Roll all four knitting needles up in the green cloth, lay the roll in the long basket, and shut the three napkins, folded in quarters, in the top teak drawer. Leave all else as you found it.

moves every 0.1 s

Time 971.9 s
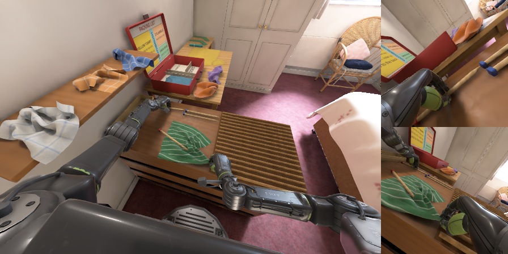C550 R525647317479592534519469593000t515545622i521556625m504556624r487552622l472554609e605602259 L460652424513593535466537414007t516465624i521442626m504444625r487448621l472447610e439590317 E512550

hold
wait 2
L500497498
hold
hold
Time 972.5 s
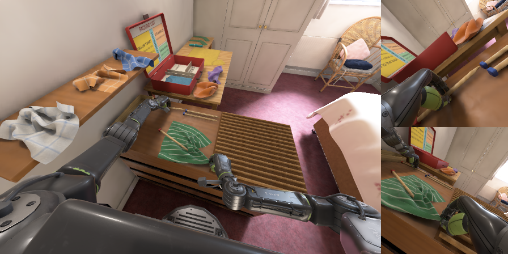C550 R525647317479592534519469593000t515545622i521556625m504556624r487552622l472554609e605602259 L460651424513593535466537414007t516464624i521442626m504444625r487448622l472447610e438591316 E512550

hold
L500499499t500489497i500506498m500503499
Lt500496499i500502499m500501499r500501500
Lt500501500i500499500m500499500r500499500l500499500
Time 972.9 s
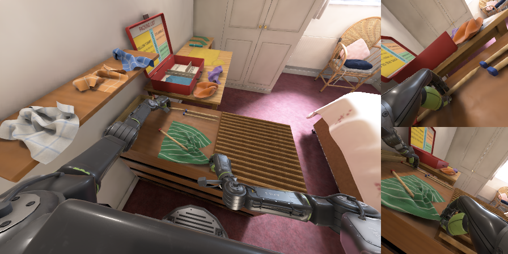C550 R525647317479592534519469593000t515545622i521556625m504556624r487552622l472554609e605602259 L460652424513593535466537414007t516465625i521442626m504444626r487447622l472447610e439590317 E512550

Lt500503500i500497500m500497500r500497500l500497500
Lt500505500i500495500m500495500r500496500l500495500
Lt500507500i500492500m500491500r500490500l500485500
L500498498t499507500i500495500l500487500
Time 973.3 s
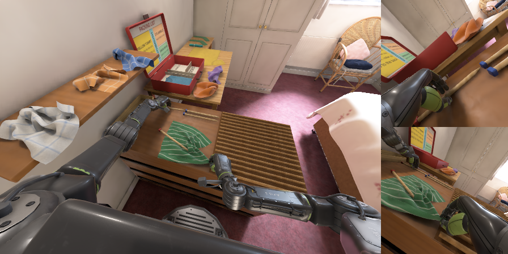C550 R525647317479592534519469593000t515545622i521556625m504556624r487552622l472554609e605602259 L460651424514593535466537414017t516469624i521436626m504438625r487442622l472440610e439590317 E512550

Lt499506500r500491500
hold
Lt499504500
hold
hold
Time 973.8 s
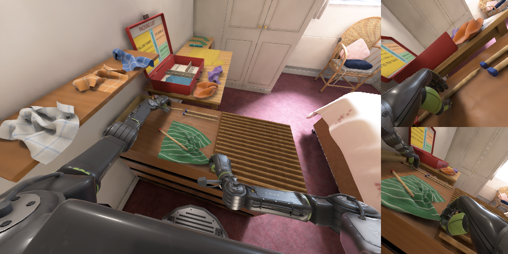C550 R525647317479592534519469593000t515545622i521556625m504556624r487552622l472554609e605602259 L460651424514593535466537414024t515473624i521434626m504434625r487433622l472432609e438591317 E512550

hold
Lt499503501
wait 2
L499495498
L500490496
L501486494t499500500
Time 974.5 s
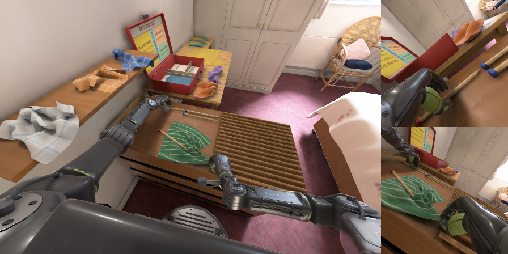C550 R525647317479592534519469593000t515545622i521556625m504556624r487552622l472554609e605602259 L460649423513593535466537414026t515475625i521434626m504433625r487433622l472432609e435592315 E512550

L501485493t500498500
L501487493
L502489492e485503494
L508492487498500500500e486504493
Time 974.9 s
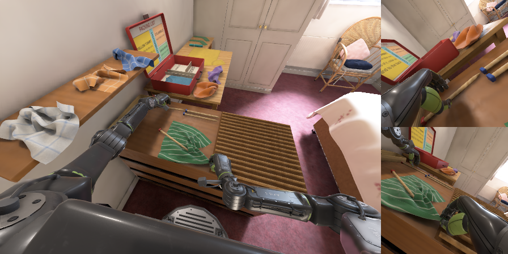C550 R525647317479592534519469593000t515545622i521556625m504556624r487552622l472554609e605602259 L461644420513593535466537414024t515473625i521434626m504433625r487433622l472432609e428595312 E512550

L514494482496500501500l500499500
L523496476494499502500
L530496470492499503500
L534496465490499503500
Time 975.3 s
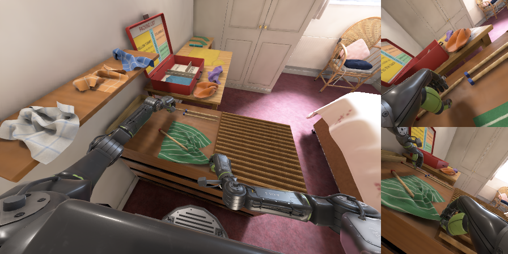C550 R525647317479592534519469593000t515545622i521556625m504556624r487552622l472554609e605602259 L469643411510596527466529411024t515473625i521434626m504433625r487433622l472431609e425599307 E512550

L536496463488499504500i500499500m500499500r500499500
L534497462487499504500
L530497462488499504500
L521499464489499504500
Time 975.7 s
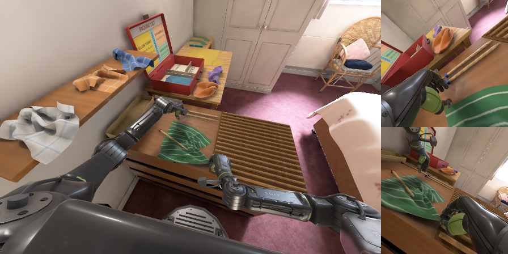C550 R525647317479592534519469593000t515545622i521556625m504556624r487552622l472554609e605602259 L484642392503600509467509406025t515473625i521433626m504433625r487432622l472431609e428603305 E512550

L511499467490500504500t500501500l500499500
L501499469492502503500
L494500470493504503500
L490502469494507502500
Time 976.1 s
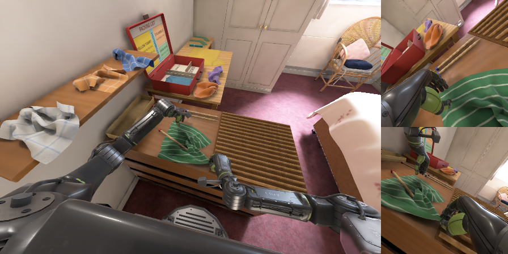C550 R525647317479592534519469593000t515545622i521556625m504556624r487552622l472554609e605602260 L484643378498600498463497407026t514474625i521433626m504433625r487432622l472430609e425605303 E512550

L488502467494510502500
L488503466494512502500
L489503467495513502500e476496490
L490503470495512501500
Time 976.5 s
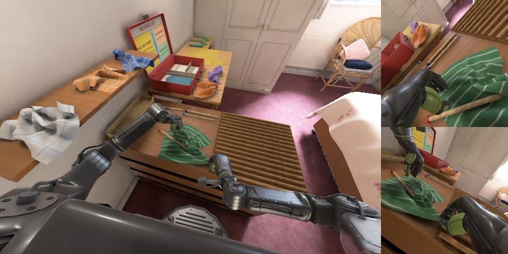C550 R525647317479592534519469593000t515545622i521556625m504556624r487552622l472554609e605602260 L478644364494599491448489415026t514474625i521433626m504433625r487432622l472430609e415605297 E512550

L490503472496511501500t501501500i500499500m500499500r500499500l501499500
L492502478497510501500
L494501483497507501500
L497500490498504501500
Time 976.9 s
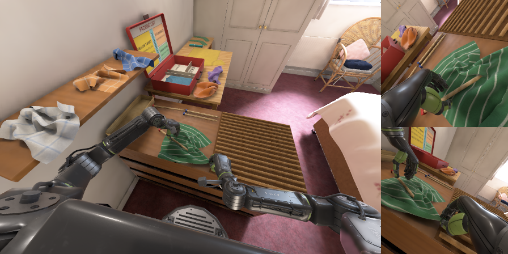C550 R525647317479592534519469593000t515545622i521556625m504556624r487552622l472554609e605602260 L475645355491599487438485423028t515475625i521432626m504432626r487431622l473429609e408603294 E512550

hold
hold
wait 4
L501499500
hold
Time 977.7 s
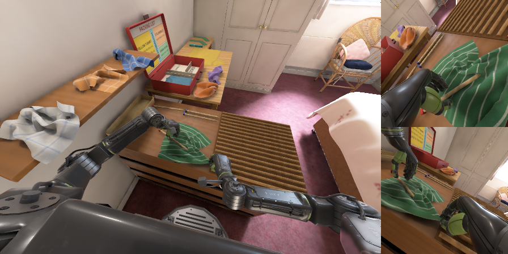C550 R525647317479592534519469593000t515545622i521556625m504556624r487552622l472554609e605602260 L475646355491599487437484424028t515475625i521432626m504432626r487431622l473429609e408603294 E512550

hold
hold
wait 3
L500503499501500499500
L500508499502500498500t500499500i500501500m500501500r500501500l500501500
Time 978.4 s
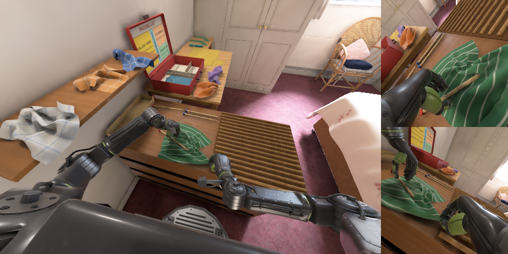C550 R525647317479592534519469593000t515545622i521556625m504556624r487552622l472554609e605602260 L475647355492599488437485424028t515475625i521432626m504432626r487431622l473429609e408603293 E512550

L500511499503500497500
L500511499504500497500
L500510499504500498500
L500508500503500498500
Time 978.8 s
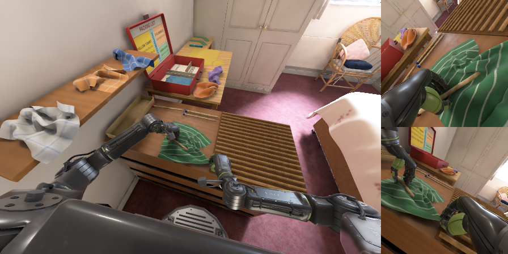C550 R525647317479592534519469593000t515545622i521556625m504556624r487552622l472554609e605602260 L475652355496600493437491423026t515474625i521433626m504433625r487432622l473430609e407605290 E512550

L500504500
hold
Li500499500
hold
Lt500498500i500502500m500502500r500501500l500501500
Lt500494500i500506500m500505500r500505500l500505500
Lm500505500
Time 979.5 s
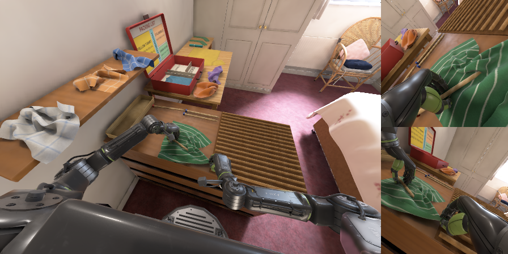C550 R525647317479592534519469593000t515545622i521556625m504556624r487552622l472554609e605602260 L475652356497600493437493423021t515472625i521436626m504435625r487434622l473432610e406606289 E512550

Lt500495500i500506500m500505500r500505500l500505500
L501500499t500495500i500506500m500505500r500505500l500505500
Lt500495500i500506500m500505500r500505500l500506500
Lt499494500m500505500r500505500l500506500
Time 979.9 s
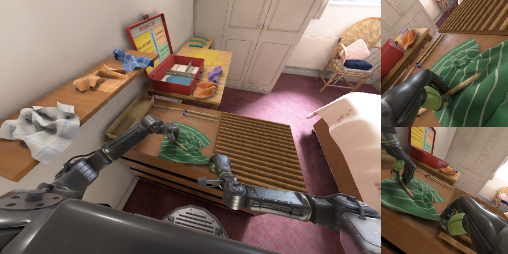C550 R525647317479592534519469593000t515545622i521556625m504556624r487552622l472554609e605602260 L476652356497600493437493423009t515466625i521442626m504441626r487441622l473439610e406606289 E512550

Lt500499499i500500499m500506499r500506500l500506500
Lt500494498i499505499m500502499r500508500l500507500
Lt501488496i499508498m500503498r501504499l500506500
Lt501483495i499509497m500503498r501503499
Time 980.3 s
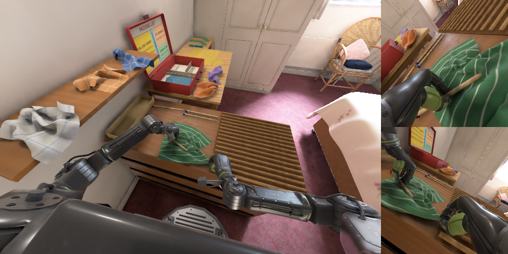C550 R525647317479592534519469593000t515545622i521556625m504556624r487552622l472554609e605602260 L476652356496600493437493423008t515467625i521445626m504444625r487446623l472447610e406606289 E512550

Lr501504498
Lr500503499
hold
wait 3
L497499501
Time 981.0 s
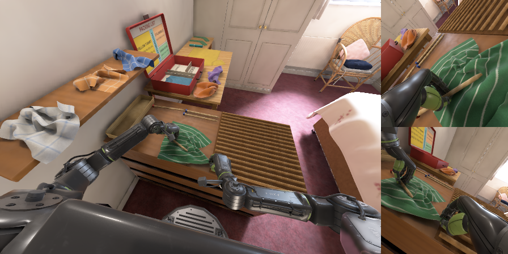C550 R525647317479592534519469593000t515545622i521556625m504556624r487552622l472554609e605602260 L476652356496600493436493423007t515467625i521445626m504444625r487446622l472449610e406606289 E512550

L495498503
L493497506499500501500
L493496507
L492496507499500501500
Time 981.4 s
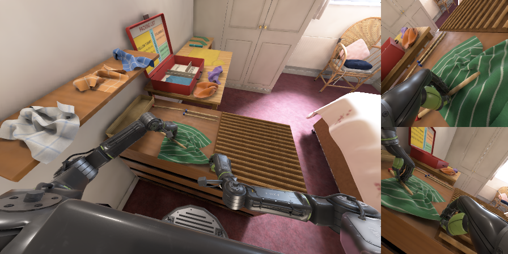C550 R525647317479592534519469593000t515545622i521556625m504556624r487552622l472554609e605602260 L473652358496600492436491423004t515464625i521445626m504445625r487447622l472449610e406605290 E512550

L492497506498499501500t501489497i500507498
L492497508498498501500t500496499i500503499
L493496510499497501500
L494495510499495501500m500500501l500499500
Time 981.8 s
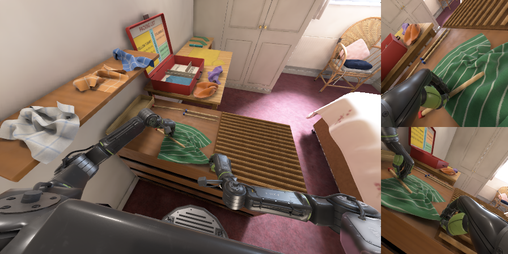C550 R525647317479592534519469593000t515545622i521556625m504556624r487552622l472554609e605602260 L469650362494599489439488421000t516458623i521447625m504447624r487448621l472449610e406603292 E512550

L495494510499493501500t500496499i500504499l500498500
L496493509499493501500t499499501i500502500m500503501r500501500
L497494507499495501500
Lt500499500m500501500
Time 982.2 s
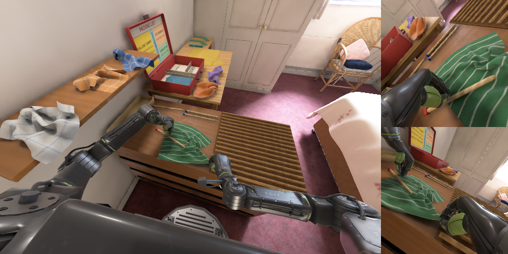C550 R525647317479592534519469593000t515545622i521556625m504556624r487552622l472554609e605602260 L468648365494599487446486417000t515459624i521447625m504449625r487449621l472447610e408602295 E512550

L500498501t501493497i500505498m500501499
Lt501488496i500508498m500503499
Lt500496499i500504499m500501500
hold
hold
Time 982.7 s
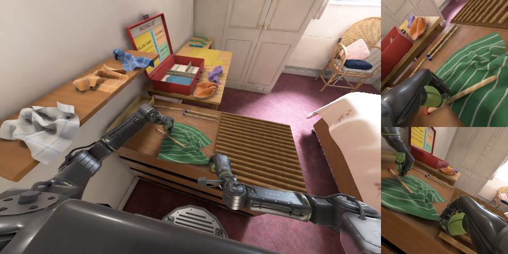C550 R525647317479592534519469593000t515545622i521556625m504556624r487552622l472554609e605602260 L468648366494599487447486417000t515458624i522448626m504450625r487449621l472447610e408602295 E512550

L502499496501501499500t501499499i499501499m500498500r500498500l500499500
L503499493503502499500t501503500i500497500m500495500r500495500l500495500
L503498491505502498500t500508500i500490501m500491500r500491500l500491500
L504499490505502498500i500494500m500494500r500493500l500495500
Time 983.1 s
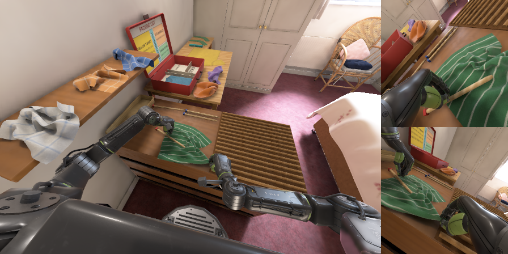C550 R525647317479592534519469593000t515545622i521556625m504556624r487552622l472554609e605602260 L469648364496600491444490417002t515461624i521444626m504444625r487444621l472442610e406603292 E512550

L505499490505502498500t500509500i500493499m500492500r500492500l500494500
L505499490504502498500i500496499l500495500
L504499491503502498500t500506500i500494500m500494500r500494500l500493500
L504499493502502499500l500495500
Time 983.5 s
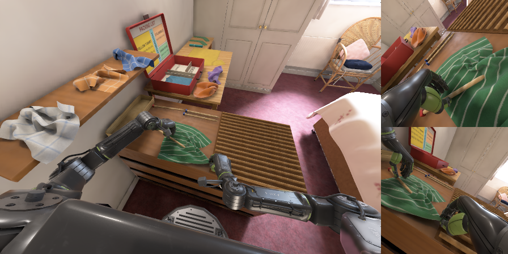C550 R525647317479592534519469593000t515545622i521556625m504556624r487552622l472554609e605602260 L471648360498600497442497419019t515470624i521437625m504436625r487436621l472434610e404604289 E512550

L504501494
L504504495501500500500i500499500
L503507496
L502508497
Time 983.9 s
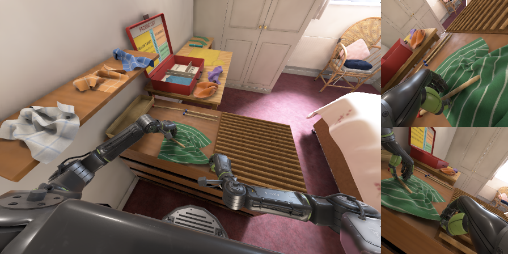C550 R525647317479592534519469593000t515545622i521556625m504556624r487552622l472554609e605602260 L472650358499600499441498419023t515472624i521434625m504434625r487433621l472432610e404605287 E512550

L502508497
L502507498
hold
hold
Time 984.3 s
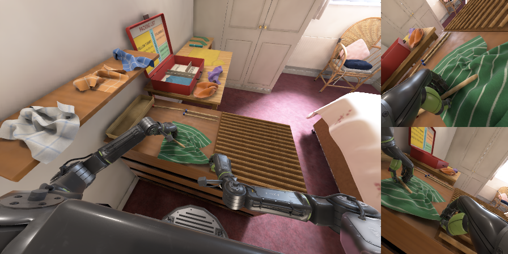C550 R525647317479592534519469593000t515545622i521556625m504556624r487552622l472554609e605602260 L473653358499600499441499419023t515472624i521435625m504434625r487433621l472432610e405606286 E512550

hold
Lt500496500i500503500m500504500r500504500l500506500
hold
Lt500496500i500504500m500504500r500504500l500506500
Lt500497500i500504500m500504500r500504500l500506500
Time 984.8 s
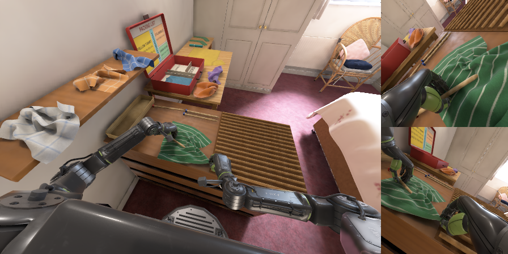C550 R525647317479592534519469593000t515545622i521556625m504556624r487552622l472554609e605602260 L473653358499600499441499419015t515468624i521438625m504438625r487437621l472438610e405606286 E512550

Lt500497500m500504500r500504500l500506500
Lt500497500i500504500m500504500r500504500l501507499
Lt500496500i500504500m500505500r500504500l501507499
Lt500501500i500504500m500499500r500504500l500506500
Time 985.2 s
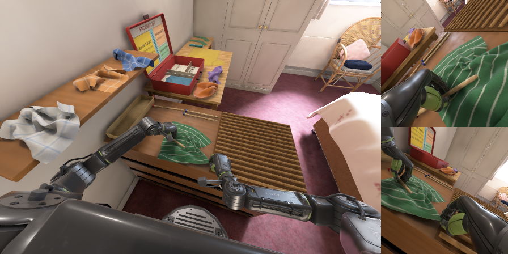C550 R525647317479592534519469593000t515545622i521556625m504556624r487552622l472554609e605602260 L473653358499600499441499419009t515467625i521442625m504443626r487443621l472447609e405606287 E512550

Lt500499500i500501500m500501500r500505500
Lt501490498i500503499m501503499r500501500l500498500
Lt502482494i499507497m501505498r501502499
Lt502477492i499510497m500506498r501504499
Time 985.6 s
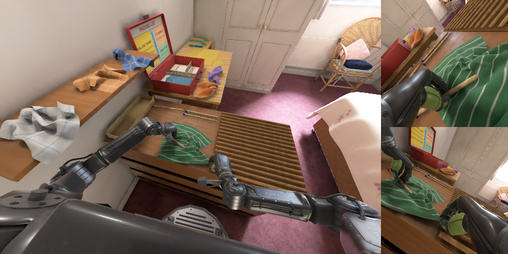C550 R525647317479592534519469593000t515545622i521556625m504556624r487552622l472554609e605602260 L473653358499600499441498419007t515465624i521443625m504443625r488444622l472447609e405606287 E512550

Li499510496r500503499
hold
Li500510496m501507497r500504498l500501500
hold
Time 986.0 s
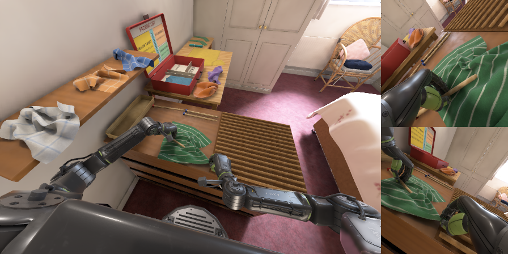C550 R525647317479592534519469593000t515545622i521556625m504556624r487552622l472554609e605602260 L473653358499600499441499419006t515465624i521444625m504443625r487445622l472447609e405606287 E512550

hold
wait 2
L499499499
L499498499
L498497500
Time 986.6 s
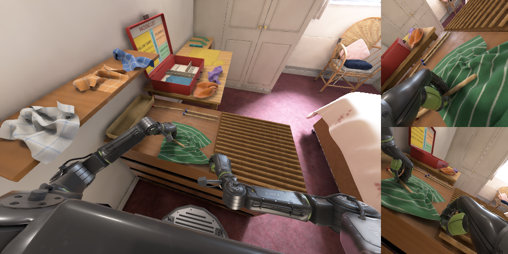C550 R525647317479592534519469593000t515545622i521556625m504556624r487552622l472554609e605602260 L473653358499600499441498419006t515465624i521444625m504444625r487445621l472447609e404606286 E512550

L498496501
R501499498 L498496502
R502499498 L497497503
R504499497 L495498503
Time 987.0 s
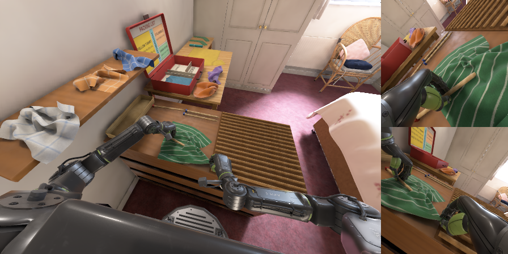C550 R525647317479592534519469593000t515545622i521556625m504556624r487552622l472554609e605602259 L471652359499600499441498419006t516465624i521443625m504444625r487446621l472447609e404605287 E512550

R505499496 L494498504
R505499495 L494498504
R505499495 L494498504
R504500496 L495498503
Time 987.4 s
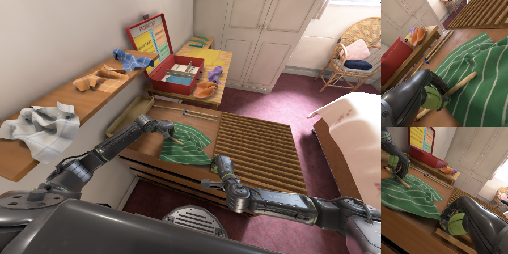C550 R527647315479592534519469593000t515545622i521556625m504556624r487552622l472554609e607601258 L468652361499600499441498419006t516465624i521443625m504444625r487446621l472447609e403604287 E512550

R503500497 L495498503
R502499498
hold
hold
R502499498
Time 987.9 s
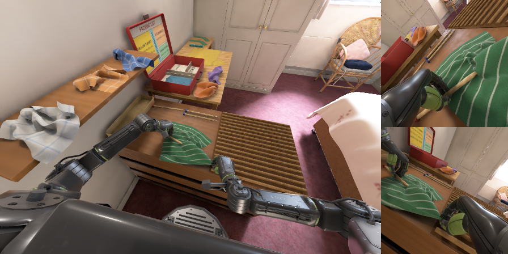C550 R528647315479592534519469593000t515545622i521556625m504556624r487552622l472554609e608601257 L467651362499600499441498419006t516465624i521443625m504444625r487446621l472447609e402604287 E512550

R503499497
R504499496
R505499496
R505499496
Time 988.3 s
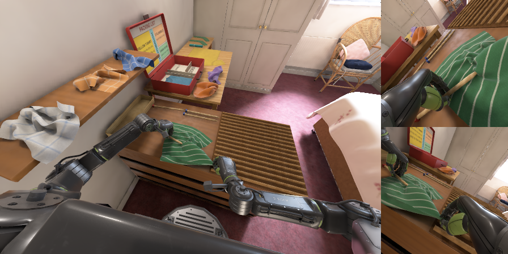C550 R529647314479592534519469593000t515545622i521556625m504556624r487552622l472554609e609600255 L467651362499600499441498419006t516465624i521443625m504444625r487446621l472447609e402604287 E512550

R505499496
R505499495
R505499496
R504499497
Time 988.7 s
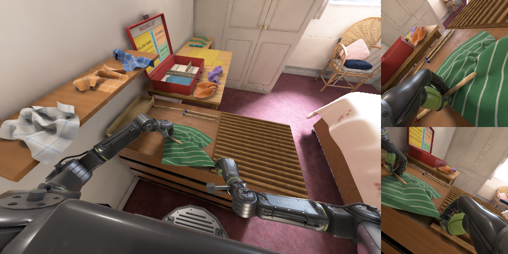C550 R531647312479592534519469593000t515545622i521556625m504556624r487552622l472554609e611599253 L467651362499600499441498419006t516465624i521443625m504444625r487446621l472447609e402604287 E512550

R503499497
hold
hold
hold
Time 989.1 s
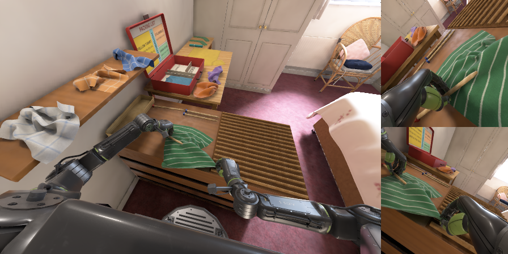C550 R532647312479592534519469593000t515545622i521556625m504556624r487552622l472554609e612599253 L467651362499600499441498419006t516465624i521443625m504444625r487446621l472447609e402604287 E512550

hold
hold
hold
L499499500
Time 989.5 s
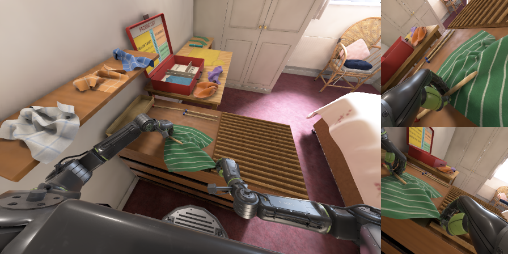C550 R532647312479592534519469593000t515545622i521556625m504556624r487552622l472554609e612599253 L467651362499600499441498419006t516465624i521443625m504444625r487446621l472447609e402604287 E512550

R501499498 L498499501499499500500
R502499498 L498498503r501501500
R503500497 L498497503499498501500
L497497503499498501500
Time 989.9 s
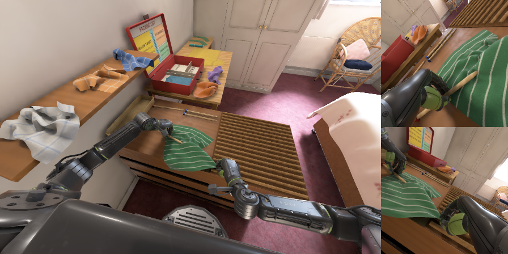C550 R533647311479592534519469593000t515545622i521556625m504556624r487552622l472554609e612598252 L467651363498600497443497418006t516465624i521443625m504444625r488446621l472447609e403604288 E512550

R502499497 L497498502499498501500
R502499497 L497498502
L498498501499499501500
hold
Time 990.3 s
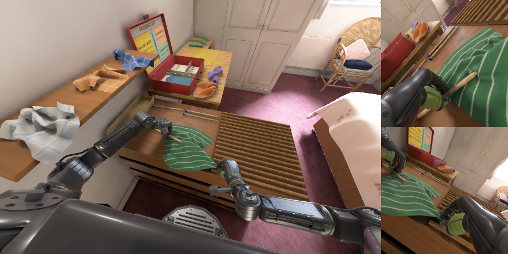C550 R533647310479592534519469593000t515545622i521556625m504556624r487552622l472554609e613598251 L465651364497600496444495417006t516465624i521443625m504444625r488446621l472447609e403603289 E512550

R501499499 L500499500
hold
hold
hold
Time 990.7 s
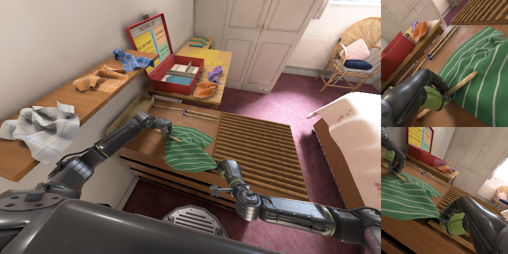C550 R534647310479592534519469593000t515545622i521556625m504556624r487552622l472554609e613598251 L465651364497600495445494417006t516465624i521443625m504444625r488446621l472447609e403603290 E512550

hold
hold
R500499499 L502496501500501501500
R500499498 L505493504501501503500
